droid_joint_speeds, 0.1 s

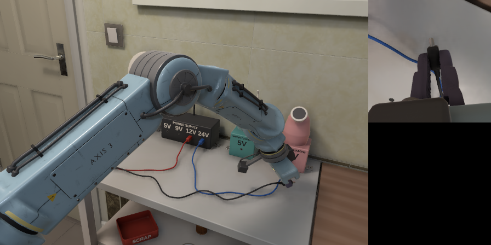R joints 19 56 -5 69 -28 39 36, 709 -315 51, 26 -37 -89, -82 -57 0, 11. Torso joints 470. Base. Camera -16 -365 522, 81 41 -42, 45 -89 2

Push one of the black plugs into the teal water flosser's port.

[0.09, -0.11, 0.37, 0.03, -0.04, -0.07, -0.60, 0.99, -0.001, 0.000, 0.000, 0.00]
